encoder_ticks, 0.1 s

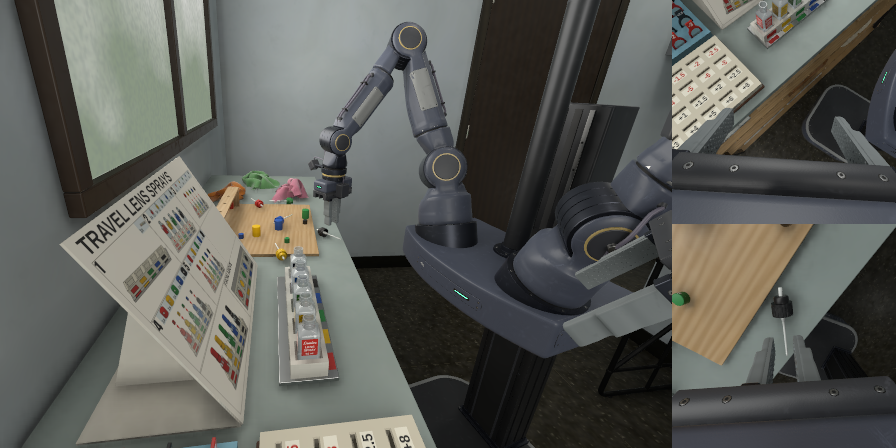R joints 29 13 10 126 -34 40 71, 322 -322 63, -1 1 -100, -90 -43 0, 20. L joints -37 -13 -67 107 7 70 -97, 336 353 237, 29 -52 -81, -87 -49 0, 110. Torso joints 528. Base. Camera 678 508 410, -38 -85 -37, -92 39 6
2378,2193,2162,3483,1665,2502,2856,20,1624,1898,1282,3263,2131,2843,950,110,528,0,0,2048

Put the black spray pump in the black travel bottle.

2363,2252,2124,3497,1595,2433,2911,20,1623,1898,1281,3263,2132,2843,949,110,529,0,0,2048
